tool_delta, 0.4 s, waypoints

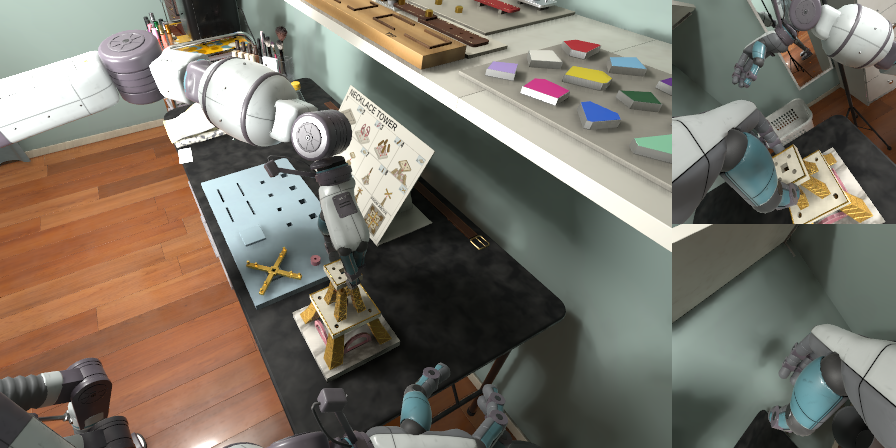R 166 544 234, 51 30 81, 85 0 -53, 45, tips 21 26 153, 30 91 154, 6 91 154. L 2 584 483, -1 100 0, -46 0 89, 30, tips 22 -24 153, 21 -95 154, 9 -55 79. Base. Camera 1540, -1 70 72, 100 2 0

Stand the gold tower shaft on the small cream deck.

R501499500500500500499t500500500i500500500m500500500 L500496506501500500485t501483497i502517497m500500500 B500500500
